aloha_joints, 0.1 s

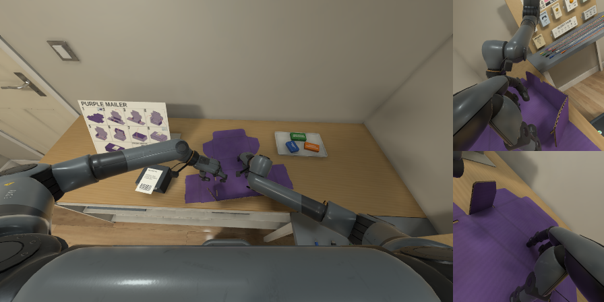R joints 15 37 -57 100 2 -52 56, 504 -88 16, 0 1 -100, 97 24 0, 60, tips 17 -5 123, 28 98 124, 6 43 75, -13 40 67. L joints 40 57 -67 109 110 -44 -58, 399 49 87, -18 -23 -96, 5 97 -24, 28, tips 17 -16 108, 27 -77 109, 6 -44 75, -13 -40 67. Torso joints 766. Base. Head 0 55. Camera 119 1 711, 58 0 -82, 0 -100 0
[0.697, 0.998, -1.176, 1.901, 1.921, -0.763, -1.019, 0.29, 0.017, -0.016, 0.108, 0.027, -0.077, 0.109, 0.006, -0.044, 0.075, -0.013, -0.040, 0.067, 0.265, 0.638, -0.998, 1.747, 0.039, -0.911, 0.981, 0.62, 0.017, -0.005, 0.123, 0.028, 0.098, 0.124, 0.006, 0.043, 0.075, -0.013, 0.040, 0.067, 0.766, 0.000, 0.000, 0.000, 0.002, 0.959]

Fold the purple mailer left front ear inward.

[0.678, 1.137, -1.291, 2.103, 1.584, -0.439, -0.616, 0.29, 0.017, -0.016, 0.107, 0.027, -0.077, 0.109, 0.006, -0.043, 0.075, -0.013, -0.040, 0.067, 0.249, 0.620, -1.013, 1.702, 0.011, -0.895, 0.997, 0.46, 0.021, 0.000, 0.124, 0.026, 0.081, 0.126, 0.006, 0.043, 0.075, -0.013, 0.040, 0.067, 0.765, 0.000, 0.000, 0.000, 0.001, 0.959]
